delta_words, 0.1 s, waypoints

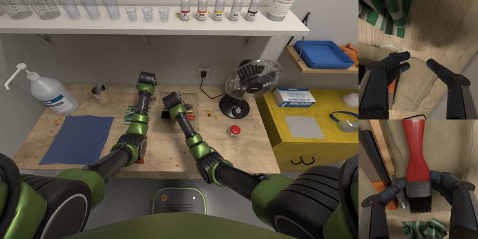R -27 738 492, 0 100 0, -9 0 -100, 44, tips 0 -31 145, 12 29 147, -12 31 146. L -179 705 626, -2 100 7, -19 -7 98, 30, tips 0 24 146, 12 -23 146, -12 -23 146. Base. Head 0 58. Camera 1677, 0 85 53, 100 0 0

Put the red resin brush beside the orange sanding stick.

R left 2 up 14 away 23 tipaway 0 close 15t500520495i500485496m500485497 L left 11 away 5 ccw 2 close 1t500501500i500500500m500500500 B500500500 E498500
